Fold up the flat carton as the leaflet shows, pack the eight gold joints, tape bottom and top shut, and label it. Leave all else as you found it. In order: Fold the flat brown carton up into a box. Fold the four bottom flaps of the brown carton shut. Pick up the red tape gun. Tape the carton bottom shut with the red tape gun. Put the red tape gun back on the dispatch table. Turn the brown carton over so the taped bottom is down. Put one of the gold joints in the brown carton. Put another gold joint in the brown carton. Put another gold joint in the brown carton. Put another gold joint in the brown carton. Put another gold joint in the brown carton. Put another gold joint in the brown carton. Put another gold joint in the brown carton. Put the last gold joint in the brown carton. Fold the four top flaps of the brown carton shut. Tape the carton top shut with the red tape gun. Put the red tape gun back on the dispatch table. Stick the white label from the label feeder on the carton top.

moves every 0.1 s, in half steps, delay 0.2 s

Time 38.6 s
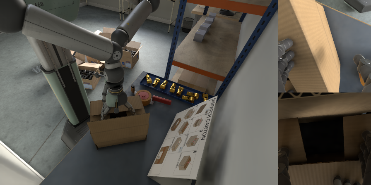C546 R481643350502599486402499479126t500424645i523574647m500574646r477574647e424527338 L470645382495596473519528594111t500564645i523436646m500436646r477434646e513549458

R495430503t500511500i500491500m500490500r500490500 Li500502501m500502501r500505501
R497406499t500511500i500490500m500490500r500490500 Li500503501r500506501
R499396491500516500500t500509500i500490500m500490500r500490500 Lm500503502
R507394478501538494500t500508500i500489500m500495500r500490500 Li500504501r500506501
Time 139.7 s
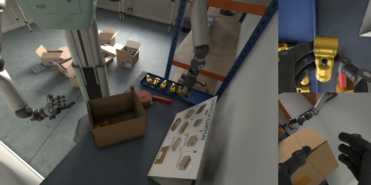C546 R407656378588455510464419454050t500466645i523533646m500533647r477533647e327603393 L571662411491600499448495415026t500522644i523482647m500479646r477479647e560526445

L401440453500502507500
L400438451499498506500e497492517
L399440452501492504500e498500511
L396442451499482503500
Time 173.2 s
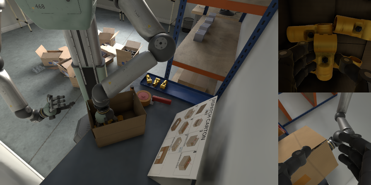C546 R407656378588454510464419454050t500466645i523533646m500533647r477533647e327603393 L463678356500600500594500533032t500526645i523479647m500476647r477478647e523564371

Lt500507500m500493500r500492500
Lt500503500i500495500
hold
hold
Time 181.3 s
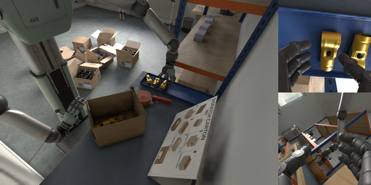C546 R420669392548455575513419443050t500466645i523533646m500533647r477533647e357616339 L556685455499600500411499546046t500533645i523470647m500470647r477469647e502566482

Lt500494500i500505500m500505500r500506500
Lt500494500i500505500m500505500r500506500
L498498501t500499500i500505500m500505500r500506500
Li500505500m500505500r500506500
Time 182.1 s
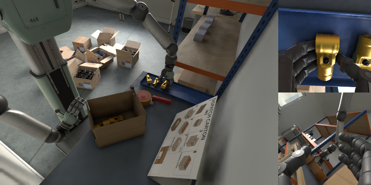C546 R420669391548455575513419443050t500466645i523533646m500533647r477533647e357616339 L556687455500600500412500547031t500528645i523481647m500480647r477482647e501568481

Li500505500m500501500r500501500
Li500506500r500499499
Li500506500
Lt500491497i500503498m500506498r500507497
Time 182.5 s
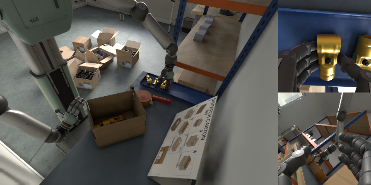C546 R420669392548455575513419443050t500466645i523533646m500533647r477533647e357616339 L556687455500600500412500547030t500530646i523486647m500482647r477484647e501568481

Lt500482495i500506497m500510497r500512497
Lt500479493i500508495m500511496r500512496
Li500509496r500511497
Li500510496r500511496
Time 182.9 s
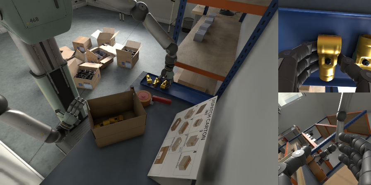C546 R420669392548455575513419443050t500466645i523533646m500533647r477533647e357616339 L556687455500600500412500547027t500528645i523487647m500484647r477485647e501568481

Lr500512496
Lt500480494m500511497
Lt500480493m500511496
Lt500479493i500511496
Lm500512496r500513496
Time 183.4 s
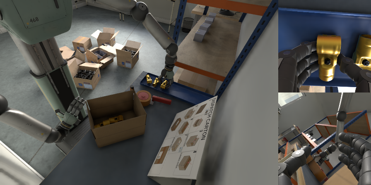C546 R420669392548455575513419443050t500466645i523533646m500533647r477533647e357616339 L556687455500600500412500547026t500528645i523486647m500484647r477485647e501568481

Lr500513495
hold
hold
L496488501
L496476501
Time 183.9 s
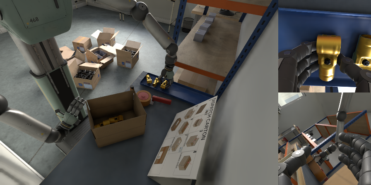C546 R420669392548455575513419443050t500466645i523533646m500533647r477533647e357616339 L555687455500600500412500547026t500528645i523487647m500484647r477485647e501568481

L497452499
L494428494
L475412469501510497500
L453406440499520496500e509436532
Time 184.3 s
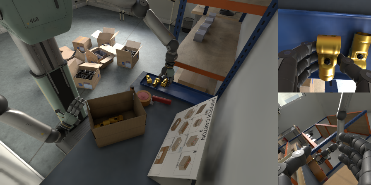C546 R420669392548455575513419443050t500466645i523533646m500533647r477533647e357616339 L555678455500600500412500547026t500528645i523487647m500484647r477485647e503562487

L442406423499524496500e507442517
L438412421499524496500e507450500
L434416419501526497500
L431420418501526497500
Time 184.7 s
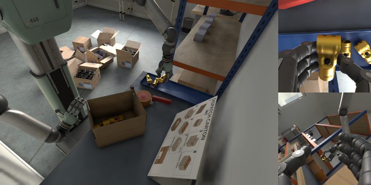C546 R420669392548454575513419443050t500466645i523533646m500533647r477533647e357616339 L544658439504600499421504561026t500528645i523487647m500484647r477485647e505549493

L430426417498526497500
L427430412498526497500
L425438413501524497500e504474445
L422442408499524498500e505470435
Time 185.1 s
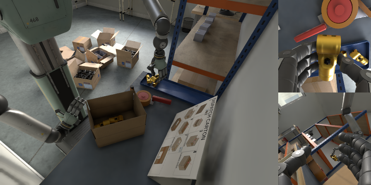C546 R420669392548454575513419443050t500466645i523533646m500533647r477533647e357616339 L530642421507600497435507575026t500528645i523487647m500484647r477485647e506542488

L421452406498524497500e500476428
L420462404498522497500e495466412
L417474404499522498500e490470406
L418486401497520499500e485486405
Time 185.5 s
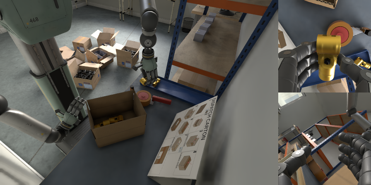C546 R420669391548454575513419443050t500466645i523533646m500533647r477533647e357616339 L513632400508600495449509586026t500528645i523487647m500484647r477485647e506535472

L421508399496518501500e480510405
Re507498503 L426530400494516499500e474524402
L440556410494514499500
L459580424493512500500
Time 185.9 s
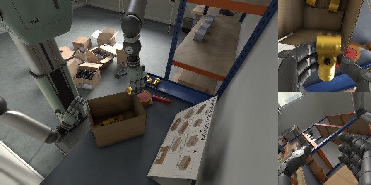C546 R419669391548454575513419443050t500466645i523533646m500533647r477533647e357616339 L495635374508599491463512592026t500528645i523487647m500484647r477485647e502536450

L491608453
L519626478
L528632491
L523624495
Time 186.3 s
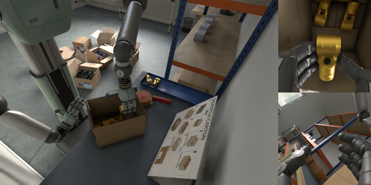C546 R419669391548454575513419443050t500466645i523533646m500533647r477533647e357616339 L494660364507599489467513593026t500528645i523487647m500484647r477485647e496551438

L514606500i500511495m500512495r500514494
L511580502
L508552504
L502526503
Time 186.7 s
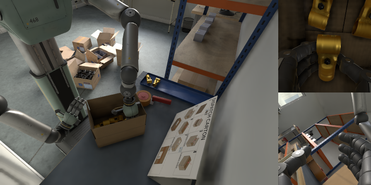C546 R419669391548454575513419443050t500466645i523533646m500533647r477533647e357616339 L497681363507599488467513593026t500528645i523487647m500484647r477486647e489566433

L501508504
hold
L499498503
hold
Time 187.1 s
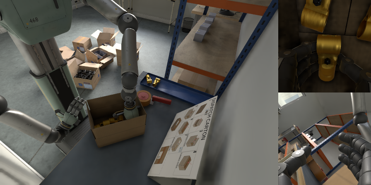C546 R419669391548454575513419443050t500466645i523533646m500533647r477533647e357616339 L497684363508599488467514593026t500528645i523487647m500484647r477486647e488569433

L499498503t500484496i500508497m500509497r500510496
Lt500495499i500503499m500503499r500504499
Lt500501500i500499500m500499500r500499500
hold
Li500498500m500499500r500499500
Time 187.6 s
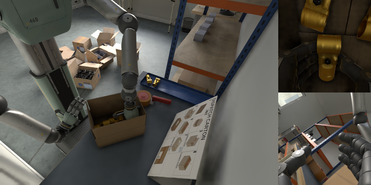C546 R419669391548454575513419443050t500466645i523533646m500533647r477533647e357616339 L497684363508599488467514593028t500529645i523487647m500483647r477485647e488569433

Lt500500499
Lt500502500i500497500m500498500r500497500
Lt500507500i500492500m500491500r500491500
Lt500510500i500484499m500486499r500485499
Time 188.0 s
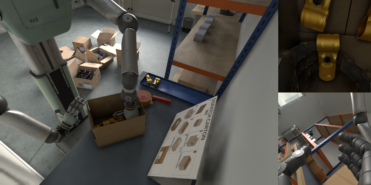C546 R419669391548454575513419443050t500466645i523533646m500533647r477533647e357616339 L497684363508599488467514593032t500531645i523483647m500481647r477482647e488569433

Li500480499m500487499r500486499
Lt500504500i500486500
Lt500501500i500495500
L499494503t500499500i500501500m500499500
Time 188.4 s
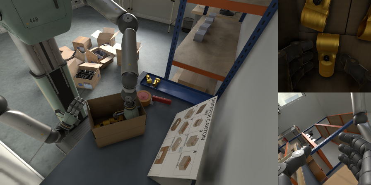C546 R419669391548454575513419443050t500466645i523533646m500533647r477533647e357616339 L497683363508599488467514593053t500539645i523466646m500468646r477469646e488569433

L497476507t500498500e509480503
L494450509t500497500e520464508
L482414509504500502500t500497500e524444508
L461382507509500506500t500497500
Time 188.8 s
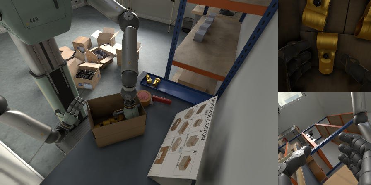C546 R419669391548454575513419443050t500466645i523533646m500533647r477533647e357616339 L496676364508599488467514593053t500537645i523466646m500467646r477467646e490565434

L440364499516500509500
L431362498519500511500e491424465
L478384529510494508500e516418509
L538412571499488503500e545432576
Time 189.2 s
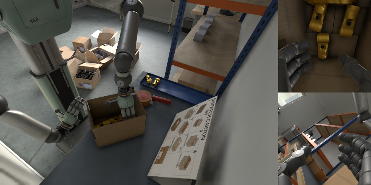C546 R419669391548454575513419443050t500466645i523533646m500533647r477533647e357616339 L485651364502600497467503594051t500535645i523467646m500467646r477467646e493549432

L566438600494486502500e556456614
L573452610491484501500e550468630
L569472615491482501500e537484636
L565490616494482502500e524494630
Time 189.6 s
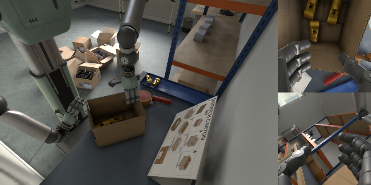C546 R420669391548454575513419443050t500466645i523533646m500533647r477533647e358616339 L497636382502600493457507590051t500535645i523467646m500467646r477467646e503537455

L559512614497480502500
L557524611497480502500
L555540612499478503500
L555550612501476502500
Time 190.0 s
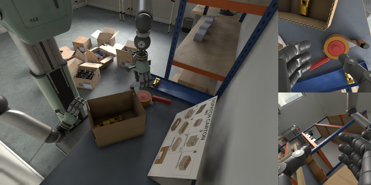C546 R419669391548454575513419443050t500466645i523533646m500533647r477533647e357616339 L510637407502599489444510582051t500535645i523467646m500467646r477467646e506538483

L552560607501478502500
L551564598504478502500
L550568597506476501500
L551574596506474501500
